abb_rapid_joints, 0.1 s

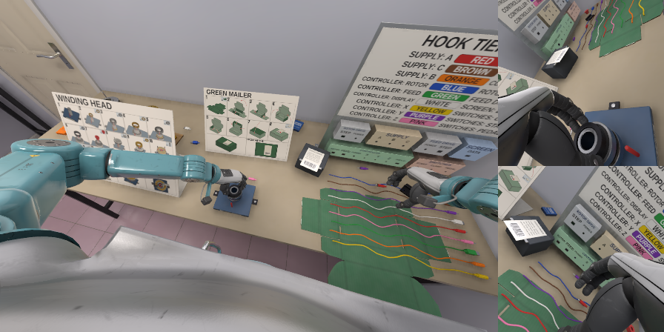R joints 72 82 -90 125 43 -51 60, 420 -353 222, 0 0 -100, 100 0 0, 57, tips 15 11 124, 24 83 125, 6 83 125. L joints 55 52 -93 111 35 -35 31, 384 149 80, 0 0 -100, -66 75 0, 45, tips 15 -17 125, 23 -78 126, 6 -77 125. Torso joints 421. Base. Head 14 55. Camera 106 17 667, 56 14 -82, 24 -97 0
T_ROB_R: MoveAbsJ [72.2,82.1,-89.9,124.6,42.9,-51.1,59.8], vmax, fine, tool0;
T_ROB_R: g_MoveTo 57.4;
T_ROB_R: Set_thumb [14.5,10.9,124.2];
T_ROB_R: Set_index [24.0,83.3,125.1];
T_ROB_R: Set_middle [6.3,83.1,125.0];
T_ROB_L: MoveAbsJ [54.9,51.7,-93.2,110.7,34.8,-35.0,30.6], vmax, fine, tool0;
T_ROB_L: g_MoveTo 45.2;
T_ROB_L: Set_thumb [15.4,-17.3,124.6];
T_ROB_L: Set_index [23.3,-78.0,125.6];
T_ROB_L: Set_middle [6.2,-77.0,125.1];
Set_torso [421.1];
Set_base [0.0,0.0,0.0];
Set_head [14.0,54.8];

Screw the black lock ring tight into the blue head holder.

T_ROB_R: MoveAbsJ [72.2,82.1,-89.9,124.6,43.0,-51.1,59.8], vmax, fine, tool0;
T_ROB_R: g_MoveTo 57.7;
T_ROB_R: Set_thumb [14.7,10.6,124.2];
T_ROB_R: Set_index [23.9,84.0,125.5];
T_ROB_R: Set_middle [6.3,84.0,125.0];
T_ROB_L: MoveAbsJ [43.7,49.7,-82.8,115.3,17.8,-50.4,53.3], vmax, fine, tool0;
T_ROB_L: g_MoveTo 48.8;
T_ROB_L: Set_thumb [15.4,-15.3,124.6];
T_ROB_L: Set_index [23.4,-81.0,125.6];
T_ROB_L: Set_middle [5.8,-78.7,125.1];
Set_base [0.0,0.2,0.0];
